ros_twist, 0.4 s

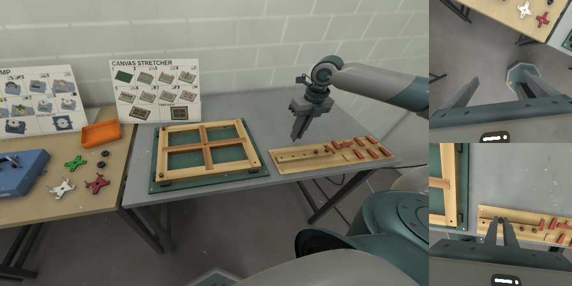R 439 -542 93, 0 1 -100, -26 -97 -1, 15. L 341 432 302, 0 0 -100, 28 -96 0, 128. Base. Head -25 46. Camera 126 -34 565, 63 -29 -72, -42 -91 0

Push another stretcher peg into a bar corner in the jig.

right_twist: {linear: {x: 0.203, y: 0.102, z: 0.002}, angular: {x: 0.00, y: 0.00, z: 0.00}}
right_gripper: {position: 0.010}
left_twist: {linear: {x: 0.000, y: 0.000, z: 0.000}, angular: {x: 0.00, y: 0.00, z: 0.00}}
left_gripper: {position: 0.128}
cmd_vel: {linear: {x: 0.000, y: 0.000}, angular: {z: 0.000}}
head: {pan: 0.00, tilt: 0.00}
